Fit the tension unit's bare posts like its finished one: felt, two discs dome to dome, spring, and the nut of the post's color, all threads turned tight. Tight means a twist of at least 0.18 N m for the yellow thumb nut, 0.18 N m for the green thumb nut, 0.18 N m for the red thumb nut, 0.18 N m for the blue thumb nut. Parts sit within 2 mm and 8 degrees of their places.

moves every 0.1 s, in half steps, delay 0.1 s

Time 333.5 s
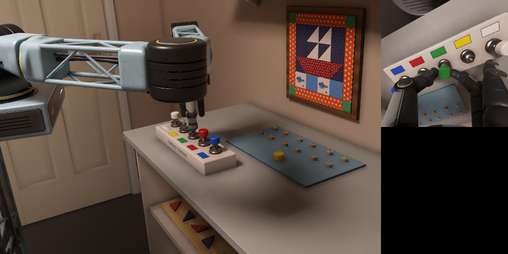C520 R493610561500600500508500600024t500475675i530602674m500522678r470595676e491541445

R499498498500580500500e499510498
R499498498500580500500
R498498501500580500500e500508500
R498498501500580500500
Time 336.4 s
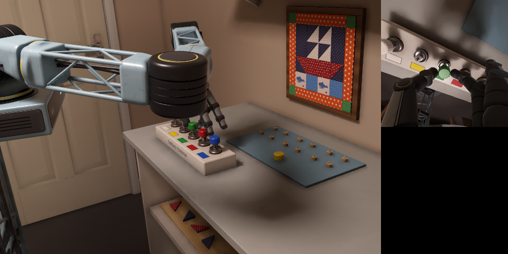C520 R493610561500600500584500446032t500471676i530602674m500526678r470598674e491548445

R500498500500418500500t500499500i500511493m500502500r500513493
R500500500500418500500i500513491r500514492e501488502
R500500500500418500500i500517487r500515490e501494502
R500500500500418500500i500512490r500513491e501492502
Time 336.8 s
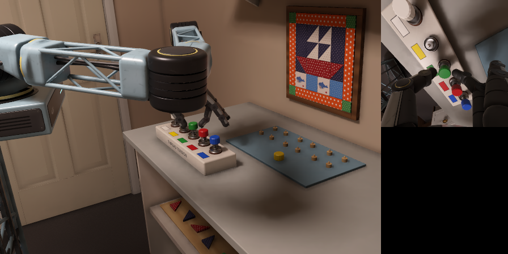C520 R493610561500600500600500505035t500470676i530613667m500528678r470612666e491546445

R500498500500418500500r500510492e501492502
R497498499500418500500i500509492r500508494
R498500501500418500500i500508493r500505496e501492502
R500500500500418500500e500494500
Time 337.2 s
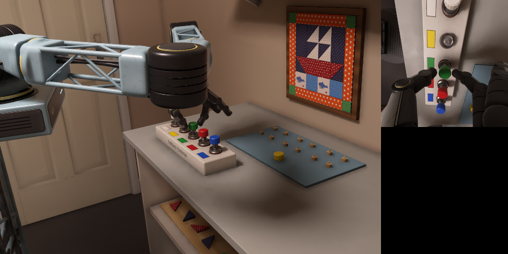C520 R493610561501600500580500561035t500470676i530619662m500528678r470623658e491543445

R500500500500418500500i500503497e500494500
R499500498498418501500i500505496e501490497
R499500498498418501500e501492497
R500500500500418500500i500505496e500492500
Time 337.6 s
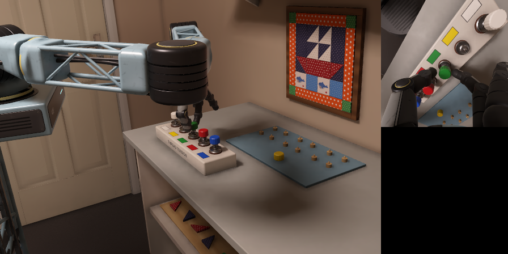C520 R492610561500600500531500595035t500470676i530621660m500528678r470625657e491542445

R500498500500418500500i500504496e500492500
R500500500500418500500e500492500
R500500500500418500500i500501499e500492500
R500500500500418500500e501490502
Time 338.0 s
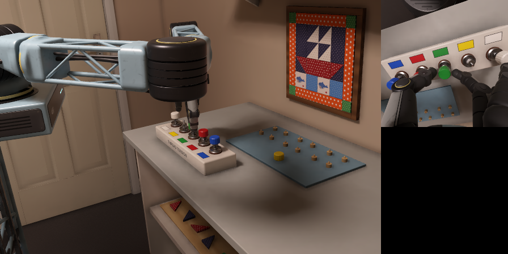C520 R493610561500600500471500596035t500470676i530625657m500528678r470625657e491540445

R499500498500418500500e499494498
R500500500500418500500e500494500
R502500499500418500500e500494500
R500500500500418500500e500496500
